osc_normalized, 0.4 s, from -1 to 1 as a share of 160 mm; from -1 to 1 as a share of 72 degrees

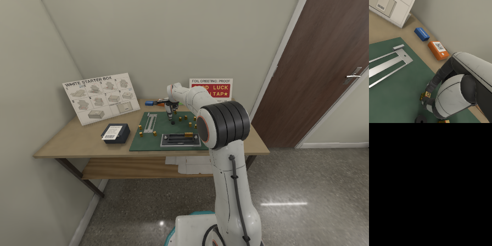R 760 230 45, 3 1 -100, 96 26 4, 0, tips 22 50 176, 24 81 177, 8 62 103, -14 57 92, -30 56 82. Base. Head -3 40. Camera 27 153 590, 77 -3 -64, -4 -100 0

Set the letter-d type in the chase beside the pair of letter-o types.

[-0.001, -0.001, 0.024, 0.000, 0.000, 0.000, 1.00, 0.003, 0.015, -0.005, 0.001, -0.018, -0.006, 0.007, 0.002, -0.026, 0.001, 0.000, -0.028, 0.004, 0.006, -0.021, 0.000, 0.000, 0.000, 0.000, 0.000]
